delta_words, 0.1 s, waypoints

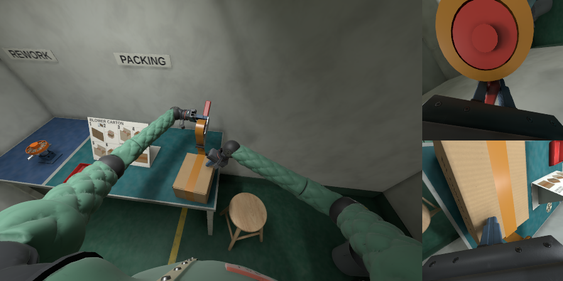R -18 737 512, -57 81 13, -79 -58 18, 0. L -28 594 758, 97 1 -24, 12 83 55, 22. Base. Head 5 46. Camera 876, 0 72 69, 100 0 0

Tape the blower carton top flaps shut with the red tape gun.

R down 5 tipright 1 L left 7 up 40 near 6 tipaway 5 tipright 1 close 22 B500500500 E501500
